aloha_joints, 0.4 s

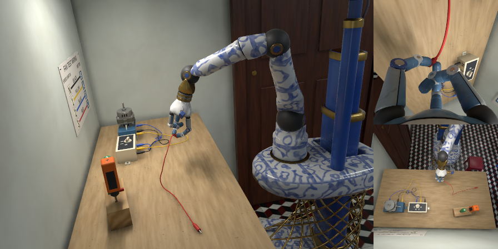R joints -49 17 -67 108 30 48 6, 535 -56 157, 35 1 -94, 74 -61 28, 11, tips 0 -18 138, -18 -10 95, 1 2 140. Torso joints 413. Base. Camera 613 1056 664, -11 -91 -39, -98 16 -10
[-0.847, 0.304, -1.176, 1.881, 0.515, 0.844, 0.101, 0.08, 0.000, -0.018, 0.138, -0.018, -0.010, 0.095, 0.001, 0.002, 0.140, 0.413, 0.000, 0.000, 0.000]

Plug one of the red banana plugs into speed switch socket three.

[-0.538, 0.320, -1.000, 1.826, 0.518, 0.784, -0.517, 0.09, 0.000, -0.010, 0.134, -0.018, -0.010, 0.096, 0.004, -0.013, 0.132, 0.413, 0.000, 0.000, 0.000]
